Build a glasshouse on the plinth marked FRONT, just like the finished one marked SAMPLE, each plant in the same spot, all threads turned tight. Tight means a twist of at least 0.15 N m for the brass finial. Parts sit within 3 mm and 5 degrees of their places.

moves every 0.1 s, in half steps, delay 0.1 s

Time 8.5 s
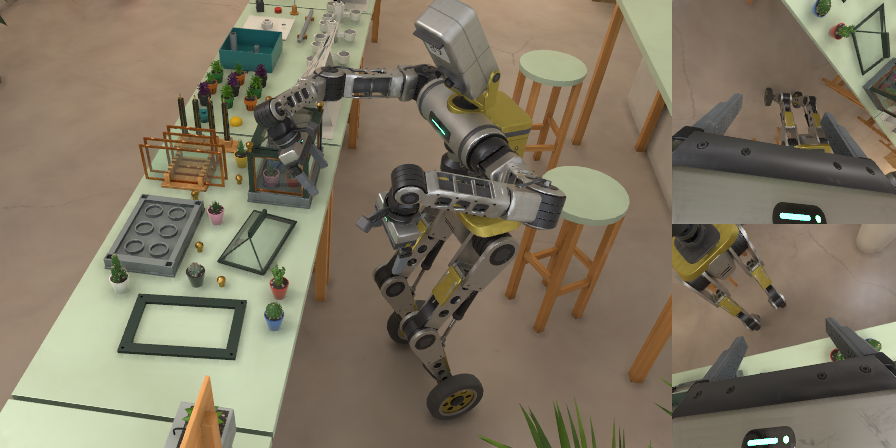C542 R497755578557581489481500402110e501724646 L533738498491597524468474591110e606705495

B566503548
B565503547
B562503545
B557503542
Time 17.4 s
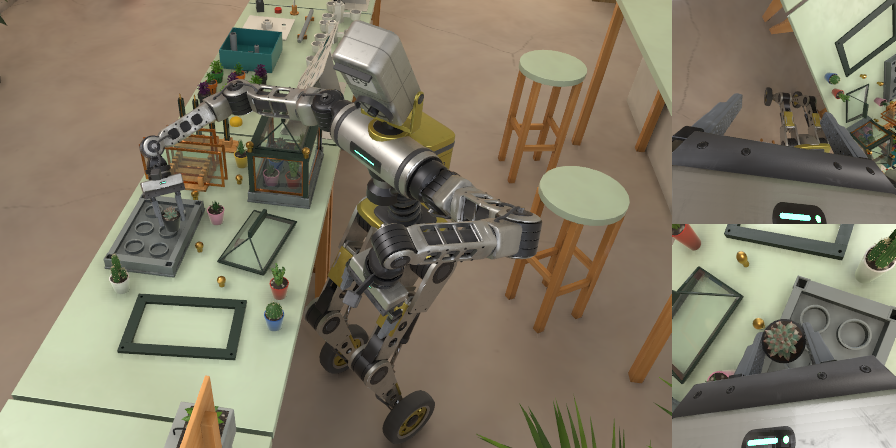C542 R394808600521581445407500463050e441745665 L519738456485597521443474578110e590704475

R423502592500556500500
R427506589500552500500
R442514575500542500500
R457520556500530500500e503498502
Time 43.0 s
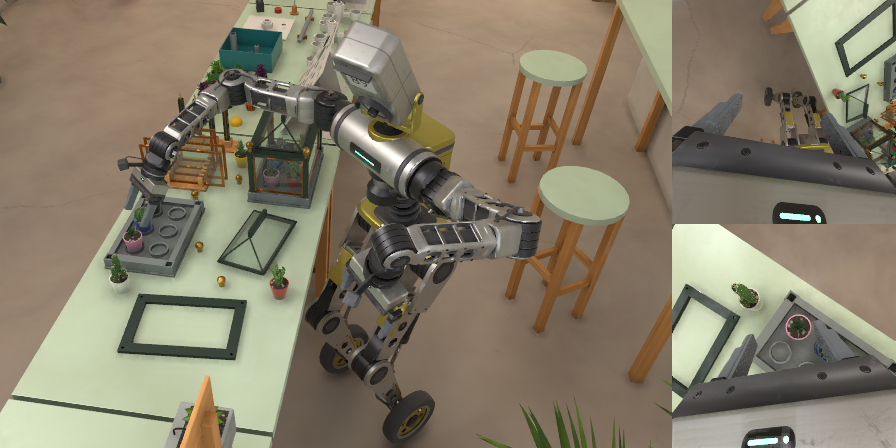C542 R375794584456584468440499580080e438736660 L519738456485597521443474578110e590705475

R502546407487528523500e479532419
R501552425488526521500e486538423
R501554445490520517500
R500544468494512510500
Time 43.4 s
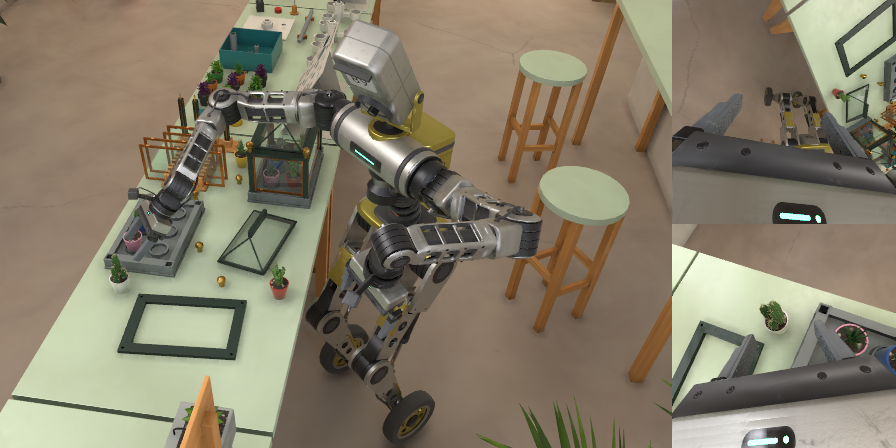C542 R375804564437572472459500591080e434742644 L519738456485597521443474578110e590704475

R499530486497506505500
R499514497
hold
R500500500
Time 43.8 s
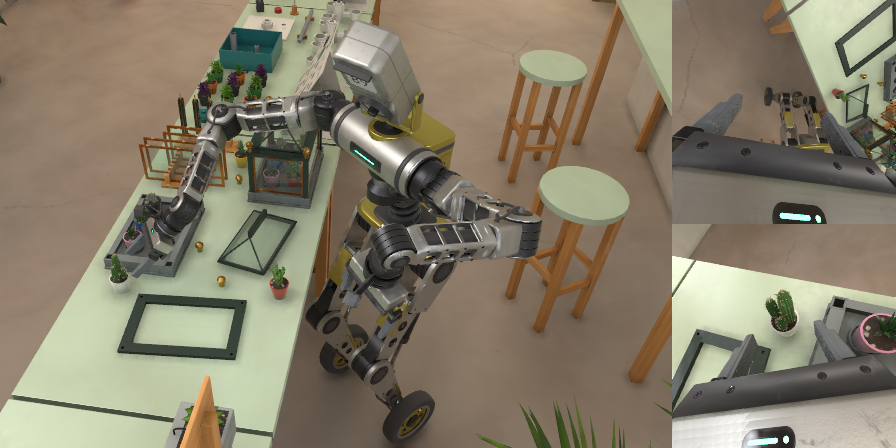C542 R375811559432568473464501593080e434748638 L519738456485597521443474578110e590704475

hold
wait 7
R492506498
R482516495
R472530489
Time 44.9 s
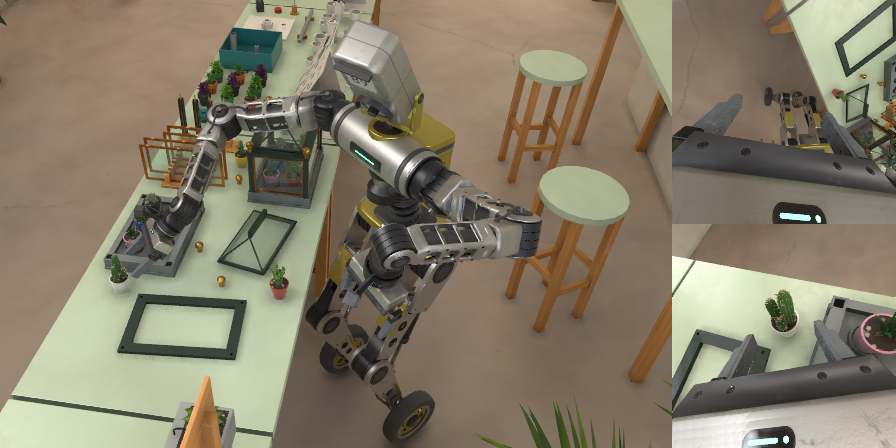C542 R374812559432568473464501593080e434748637 L519738456485597521443474578110e590704475

R460540485
R459540484502502501500
R466534488
R478524490500500500500
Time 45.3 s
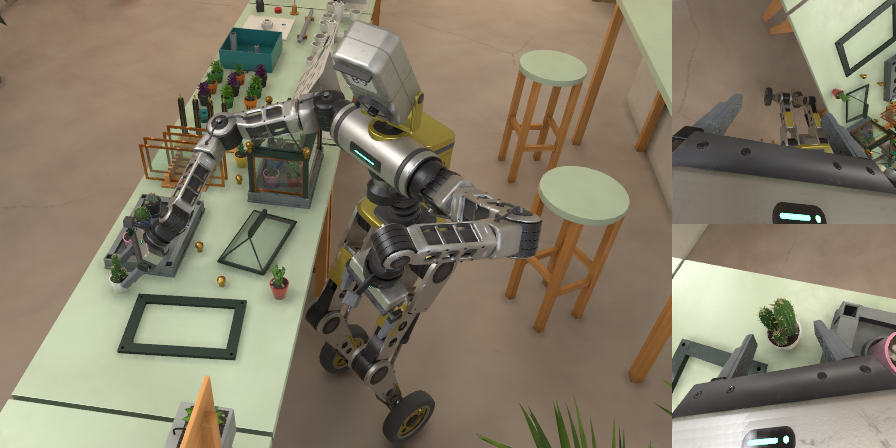C542 R367819556432568474465500594080e434752629 L519738456485597521443474578110e590704475

R487512495
hold
R500502500
R500502500500500500460
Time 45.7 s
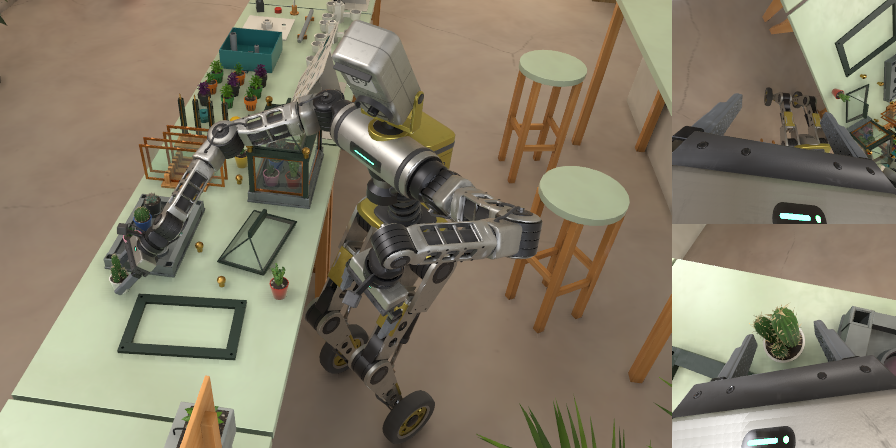C542 R363823555432568474465500594080e435755624 L519738456485597521443474578110e590704475

R500500500500500500460
R500498500500500500460
R500500500500500500490
R500500500500500500490
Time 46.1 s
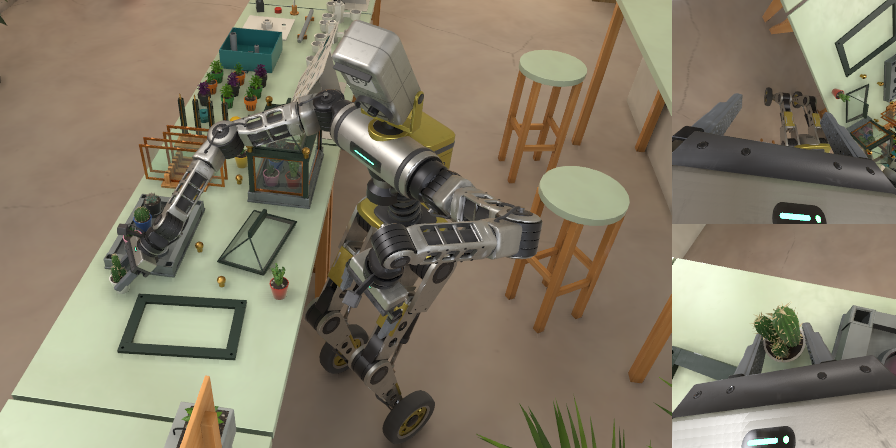C542 R363823555432568474465500594050e435755624 L519738456485597521443474578110e590704475

R500500500500500500490
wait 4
R500492500
R500480500
R502460508500504500500
R505444519500508500500e489466528
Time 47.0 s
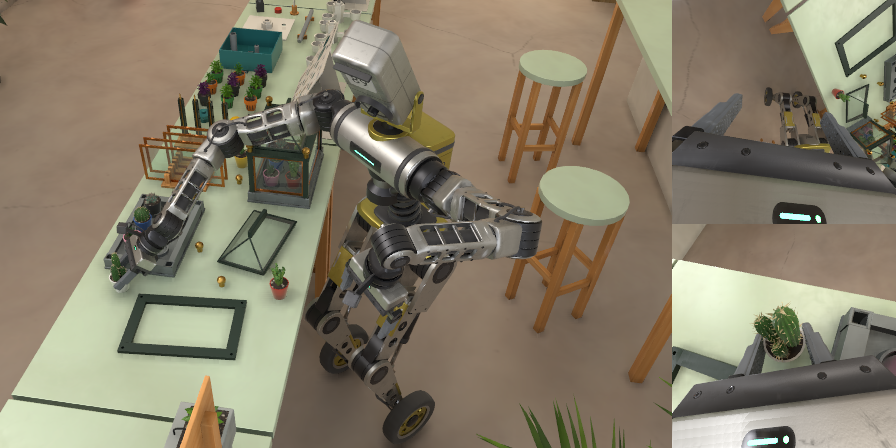C542 R363821555432568474465500594050e435754625 L519738456485597521443474578110e590704475

R508428539500516500500e488454541
R512420555500524500500
R519418573500532500500
R525422585500536500500
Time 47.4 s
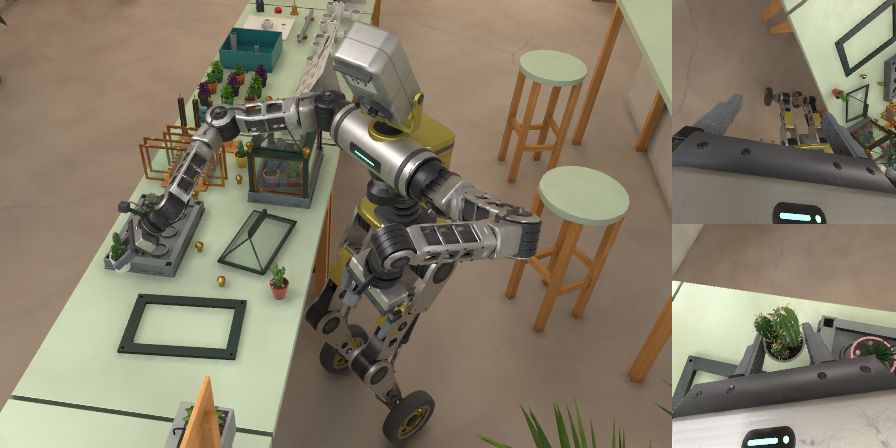C542 R365806562429568482476500597050e433745634 L519738456485597521443474578110e590704475

R533436597500540500500
R539456602501544498500
R545482608501548498500
R551508609500548500500e513496546
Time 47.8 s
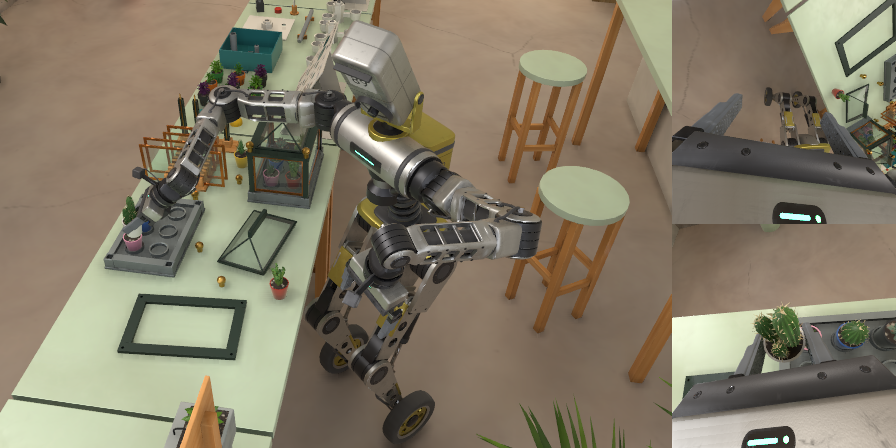C542 R372792583427568503505500600050e434739648 L519738456485597521443474578110e590704475

R551536597500542500500
R543558579500536500500
R531572554503524499500
R519574531503514499500
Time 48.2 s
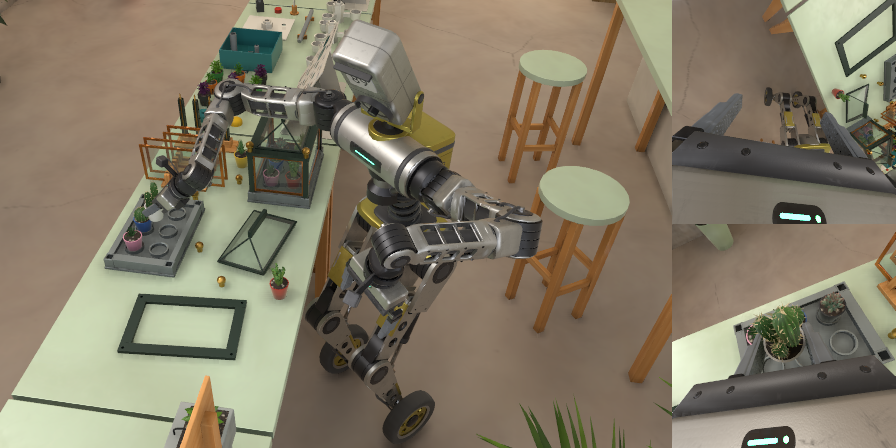C542 R383799603432568525535501594050e437741656 L519738456485597521443474578110e590704475

R509558512500506500500
R503538504
R500518500
hold
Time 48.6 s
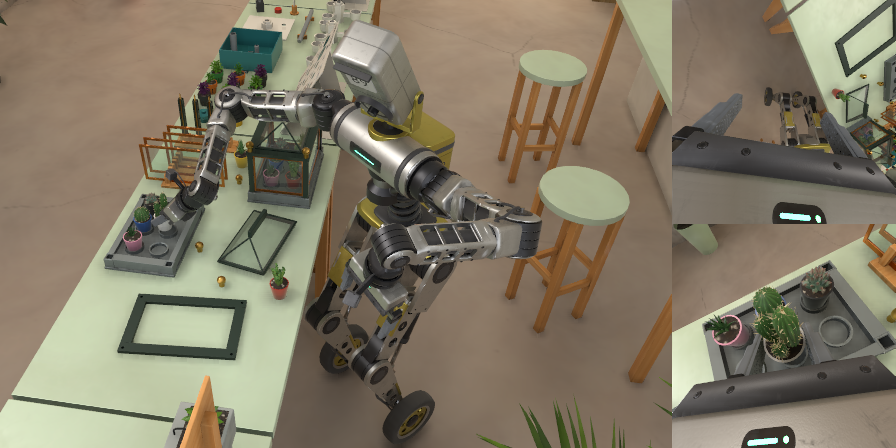C542 R385811607433568530541500591050e437746656 L519738456485597521443474578110e590704475

hold
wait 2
R503498499
R507498499
R507500499
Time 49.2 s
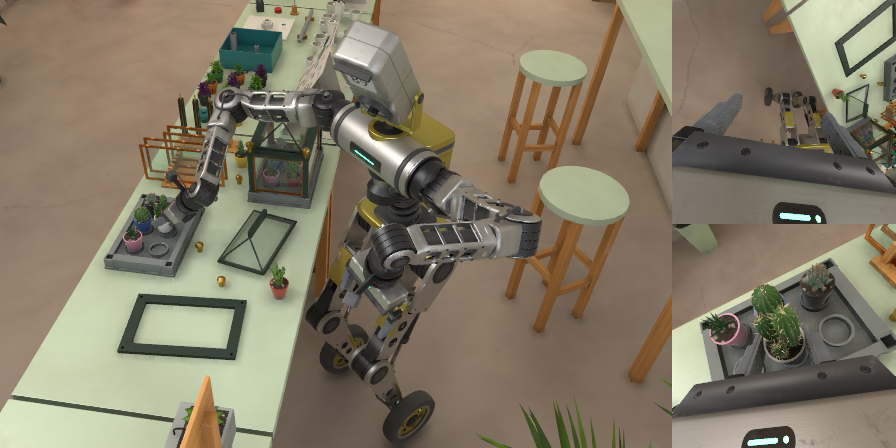C542 R385812607433568530541500591050e437746655 L519738456485597521443474578110e590704475

R504504500
R504508500
R503510499
R500510500
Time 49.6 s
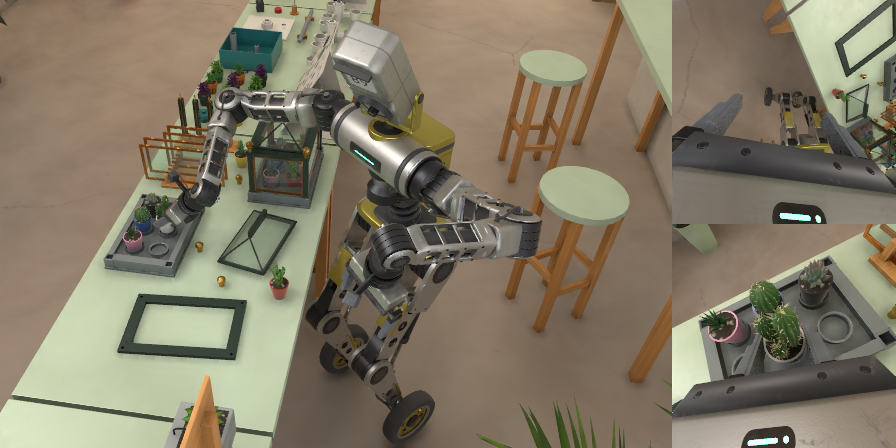C542 R387813607433568530541500591050e437746655 L519738456485597521443474578110e590704475

R500508500
R500510500
R500510500
R500510500
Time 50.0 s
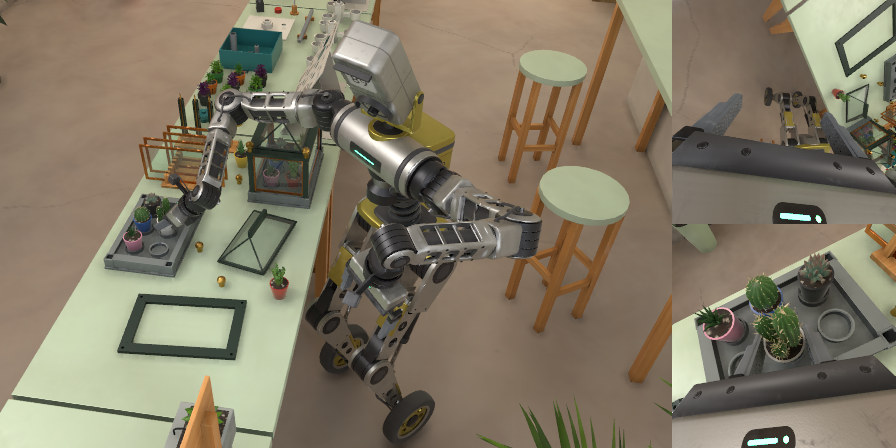C542 R387815607433568530541500591050e437747655 L519738456485597521443474578110e590704475

R501508498
R501506498
hold
hold
